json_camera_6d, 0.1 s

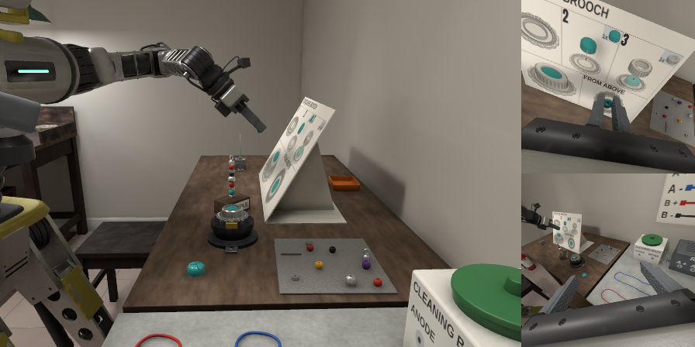R -199 -46 285, 71 21 68, 67 12 -73, 110. L -2 -119 923, 69 65 33, 21 25 -94, 14. Base. Camera 346, 0 -96 -27
{"right": {"position": [-0.199, -0.046, 0.285], "rotation": [0.235, -0.970, 0.059, 0.668, 0.117, -0.735], "gripper": 0.110}, "left": {"position": [-0.002, -0.119, 0.923], "rotation": [0.698, -0.716, -0.038, 0.208, 0.254, -0.945], "gripper": 0.014}, "base": [0.000, 0.000, 0.000]}

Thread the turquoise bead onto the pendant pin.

{"right": {"position": [-0.199, -0.046, 0.285], "rotation": [0.236, -0.970, 0.060, 0.668, 0.117, -0.735], "gripper": 0.110}, "left": {"position": [-0.027, -0.132, 0.986], "rotation": [0.685, -0.728, 0.024, 0.307, 0.258, -0.916], "gripper": 0.009}, "base": [0.000, 0.000, 0.000]}
